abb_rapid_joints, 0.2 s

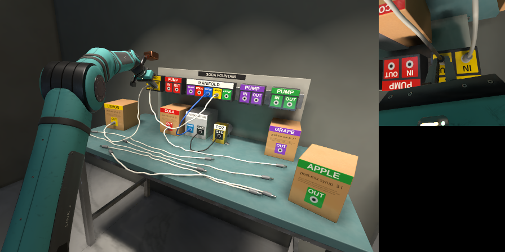R joints -20 30 57 -36 53 40, 1064 253 1059, 76 -22 -62, 20 97 -10, 13. Base. Camera 8 -290 1198, 91 26 -31, 30 -95 6
MoveAbsJ [-19.8,30.5,56.8,-35.7,52.5,40.3], vmax, fine, tool0;
g_MoveTo 13.3;
Set_base [0.0,0.0,0.0];

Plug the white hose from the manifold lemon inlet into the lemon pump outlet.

MoveAbsJ [-20.6,32.9,54.0,-43.0,54.8,37.8], vmax, fine, tool0;
g_MoveTo 0.3;
